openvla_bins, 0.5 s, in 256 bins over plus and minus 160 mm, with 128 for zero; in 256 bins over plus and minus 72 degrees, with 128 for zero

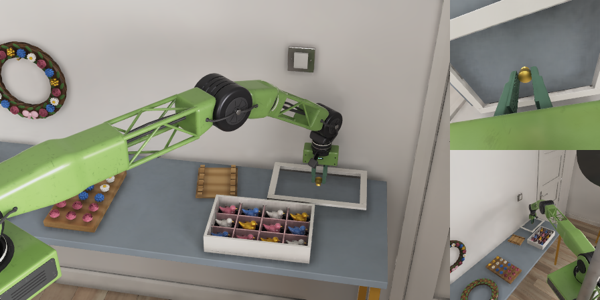R 312 107 2127, 2 83 56, -98 -9 17, 23. Base. Camera 1339, -2 -83 -56

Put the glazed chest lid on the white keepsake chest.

107 102 88 128 128 128 0 128 128 128
